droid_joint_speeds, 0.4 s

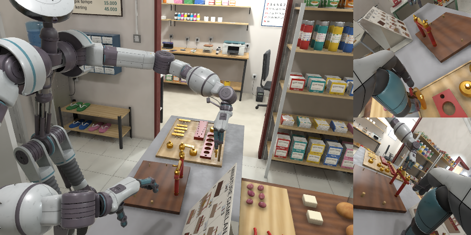R joints 22 50 -2 97 108 -66 -64, 620 -355 994, 22 43 -87, 37 79 49, 119, tips 21 -14 152, 30 130 154, 6 130 154. L joints 94 36 -97 61 126 -62 -74, 815 193 971, 0 0 -100, -6 100 0, 18, tips 21 -31 153, 23 -85 155, 9 -54 93. Torso joints 544. Base. Camera 909 -969 1620, -24 88 -41, 96 28 4

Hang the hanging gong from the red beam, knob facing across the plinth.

[0.00, 0.00, 0.00, 0.01, 0.00, 0.00, 0.00, 0.00, 0.000, 0.000, 0.000, 0.000, 0.000, 0.000, 0.000, 0.000, 0.000, 0.00, 0.00, 0.00, 0.01, 0.00, 0.00, 0.00, 0.92, 0.000, -0.015, 0.000, 0.001, 0.012, 0.000, 0.000, 0.000, 0.000, 0.000, 0.000, 0.000, 0.000]
